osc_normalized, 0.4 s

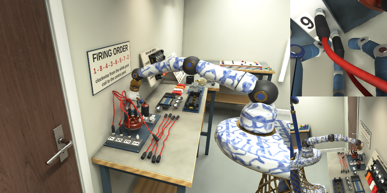R 756 -111 84, 26 4 -97, 84 49 24, 33, tips 0 -23 147, 23 14 146, -21 12 146. Base. Camera 271 895 623, 32 -87 -37, -94 -34 -3

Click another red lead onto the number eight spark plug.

[-0.034, -0.026, 0.102, -0.003, 0.011, -0.011, 0.57, 0.000, 0.000, 0.000, -0.012, -0.015, -0.001, 0.000, 0.000, 0.000, 0.000, 0.000, 0.000]
